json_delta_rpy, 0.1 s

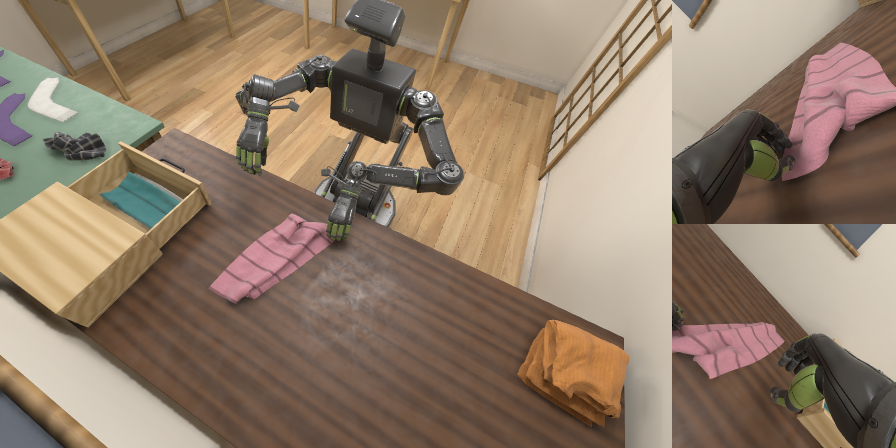R 586 -107 207, 16 5 -99, 94 31 17, 34, tips 15 22 124, 21 71 125, 4 71 125, -12 72 122, -28 74 109. L 576 155 19, 31 4 -95, -94 -14 -31, 11, tips 15 -34 124, 21 -60 126, 4 -61 125, -12 -61 122, -28 -63 110. Base. Camera 1070 394 886, -51 -24 -83, -49 87 5

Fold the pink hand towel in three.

{"right": {"position": {"x": 0.6, "y": -0.6, "z": -0.4}}, "left": {"position": {"x": 0.5, "y": -0.5, "z": -0.3}, "grip": 0.22}, "base": {"forward": 0.3, "left": -0.4, "turn_left": 0.0}}
